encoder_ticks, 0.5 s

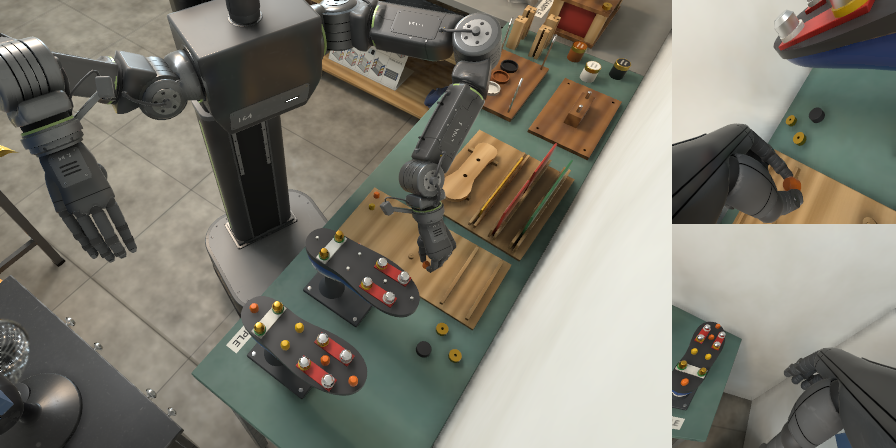R joints 6 122 24 100 -64 75 -158, 433 -368 476, 0 0 -100, 100 0 0, 81, tips 13 -10 103, 18 89 104, 3 90 105, -11 90 102, -24 88 86. L joints 104 37 -125 105 52 -49 83, 566 133 97, 1 0 -100, -99 10 -1, 4, tips 13 -27 104, 14 -51 105, 5 -37 56, -8 -35 50, -18 -34 46. Torso joints 662. Base. Camera 891 -315 1015, -47 30 -83, 52 85 2
2116,3439,2323,3189,1317,2906,253,81,13,-10,103,18,89,104,3,90,105,-11,90,102,-24,88,86,3228,2465,631,3242,2635,1491,2997,4,13,-27,104,14,-51,105,5,-37,56,-8,-35,50,-18,-34,46,662,0,0,2048

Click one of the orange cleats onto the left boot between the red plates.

2116,3439,2323,3188,1317,2905,252,81,13,-10,103,18,89,104,3,90,105,-11,90,102,-24,88,86,3379,2390,713,3225,2856,1298,3037,0,14,-33,103,14,-45,103,5,-37,56,-8,-35,50,-17,-34,46,662,0,0,2048
